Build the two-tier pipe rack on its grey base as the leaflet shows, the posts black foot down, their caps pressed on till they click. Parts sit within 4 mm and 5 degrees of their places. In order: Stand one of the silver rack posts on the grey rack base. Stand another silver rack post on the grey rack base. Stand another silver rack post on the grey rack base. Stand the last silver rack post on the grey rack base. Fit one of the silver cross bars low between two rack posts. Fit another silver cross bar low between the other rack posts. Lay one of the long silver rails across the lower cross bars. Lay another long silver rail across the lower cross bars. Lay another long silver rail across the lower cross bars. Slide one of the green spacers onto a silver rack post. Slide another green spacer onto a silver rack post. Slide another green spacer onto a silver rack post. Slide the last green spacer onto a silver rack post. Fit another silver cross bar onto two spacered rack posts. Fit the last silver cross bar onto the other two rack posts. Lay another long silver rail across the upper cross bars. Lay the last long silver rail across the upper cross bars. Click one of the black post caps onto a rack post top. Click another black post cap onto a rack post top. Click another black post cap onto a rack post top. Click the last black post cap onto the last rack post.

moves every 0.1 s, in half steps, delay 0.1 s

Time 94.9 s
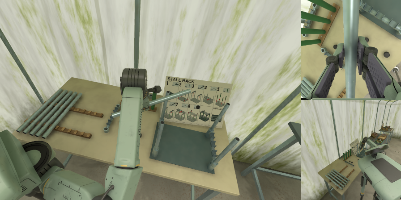C544 R506620362513590541534535413020e489616263

R565496507502520506500
R589500509502526509500
R604508506503530510500
R606516502504532512500
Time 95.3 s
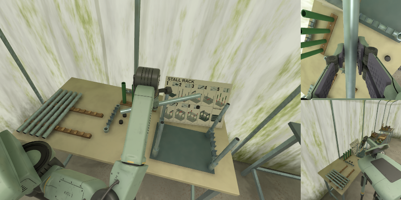C544 R519620363513591540521537409020e490615266

R602526497506532511500
R598538495509530513500
R588554495517526513500
R578568497522520509500
